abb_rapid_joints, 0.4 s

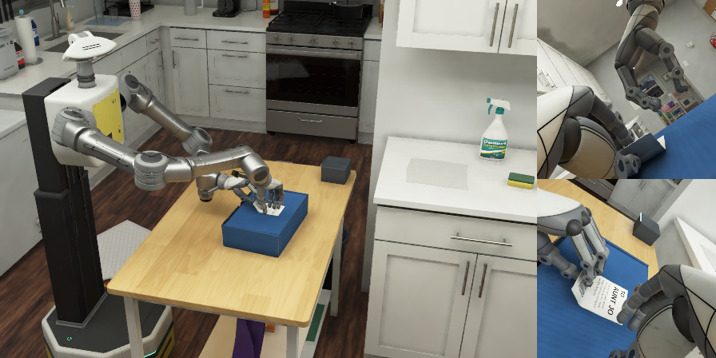R joints 73 41 -69 73 101 -54 -31, 764 -106 146, 0 0 -100, 33 94 0, 32, tips 15 27 134, 25 75 136, 6 75 135, -12 75 132. L joints 42 25 -71 90 -40 -63 96, 707 -14 112, 73 -10 -68, -67 10 -73, 0, tips 18 -44 133, 24 -58 134, 6 -59 134, -12 -55 131. Torso joints 743. Base. Camera 1169 -2017 1245, -18 87 -45, 98 21 0
T_ROB_R: MoveAbsJ [73.5,41.0,-68.6,73.2,101.5,-53.5,-31.4], vmax, fine, tool0;
T_ROB_R: g_MoveTo 31.8;
T_ROB_R: Set_thumb [14.6,26.8,134.4];
T_ROB_R: Set_index [24.6,74.7,135.8];
T_ROB_R: Set_middle [6.4,74.9,135.2];
T_ROB_R: Set_ring [-11.6,75.1,131.6];
T_ROB_L: MoveAbsJ [42.2,24.6,-70.6,90.4,-40.2,-62.6,96.3], vmax, fine, tool0;
T_ROB_L: g_MoveTo 0.0;
T_ROB_L: Set_thumb [17.5,-43.9,133.1];
T_ROB_L: Set_index [23.9,-57.7,134.2];
T_ROB_L: Set_middle [6.1,-58.9,133.9];
T_ROB_L: Set_ring [-11.6,-55.0,131.2];
Set_torso [743.2];
Set_base [0.0,0.0,0.0];

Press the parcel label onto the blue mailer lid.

T_ROB_R: MoveAbsJ [73.5,40.9,-68.6,73.0,101.5,-53.5,-31.4], vmax, fine, tool0;
T_ROB_R: Set_thumb [14.8,26.5,134.5];
T_ROB_R: Set_index [24.6,74.9,135.8];
T_ROB_R: Set_middle [6.4,74.7,135.9];
T_ROB_L: MoveAbsJ [42.3,24.5,-70.6,90.3,-40.2,-62.6,96.3], vmax, fine, tool0;
T_ROB_L: Set_thumb [13.5,-47.9,132.2];
T_ROB_L: Set_index [24.4,-56.7,134.0];
T_ROB_L: Set_middle [6.1,-58.8,134.8];
T_ROB_L: Set_ring [-11.6,-54.4,131.2];
